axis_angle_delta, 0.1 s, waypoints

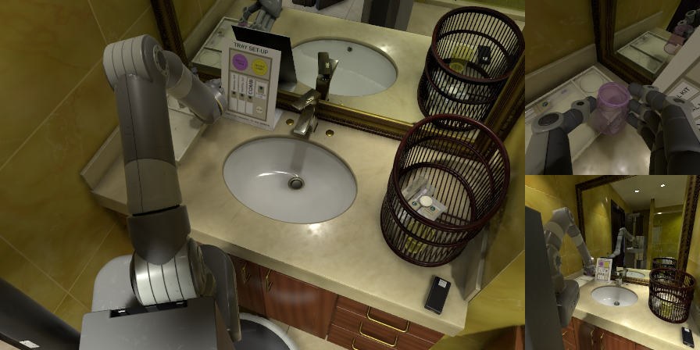R 808 -46 152, 79 14 -60, 19 -98 3, 52, tips 0 -38 175, 30 34 178, 0 37 178, -30 37 178. Base. Camera -277 -169 1184, 57 -3 -82, -12 -99 -5

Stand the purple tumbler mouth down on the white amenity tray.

position: 2.3 1.9 -0.4; rotation: -0.39 0.92 -0.07 1.4; gripper: 3.7; thumb: 0.0 0.7 -0.1; index: 0.0 -0.1 0.0; middle: 0.0 -0.5 -0.1; ring: 0.0 -0.6 -0.1
base: 0.1 0.0 0.0
